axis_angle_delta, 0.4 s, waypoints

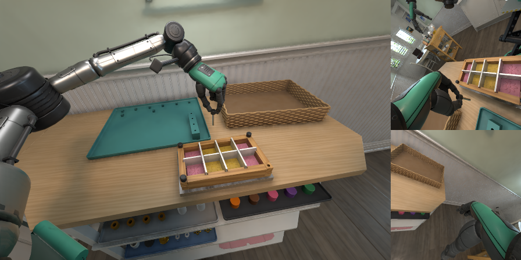R 444 -358 292, 0 0 -100, 100 0 0, 96, tips 15 -12 123, 21 106 124, 4 106 125, -13 107 122, -28 104 102. L 545 155 149, 14 -6 -99, 16 99 -4, 3, tips 15 -34 124, 16 -59 125, 7 -44 64, -10 -41 57, -22 -42 51. Base. Head 23 29. Camera 168 36 387, 70 35 -63, 39 -92 -8

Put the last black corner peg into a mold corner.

right position: 0.0 0.0 0.1; rotation: 0.11 -0.99 -0.10 0.1
left position: -5.7 -11.7 0.1; rotation: -0.98 0.17 -0.04 0.4; gripper: 0.0; thumb: 0.2 -1.7 -0.6; index: 0.2 1.6 -0.6; middle: 0.0 0.0 0.0; ring: -0.1 -0.2 -0.1; little: 0.0 0.0 0.0
base: 0.0 0.0 0.0
head: 0.2 0.0
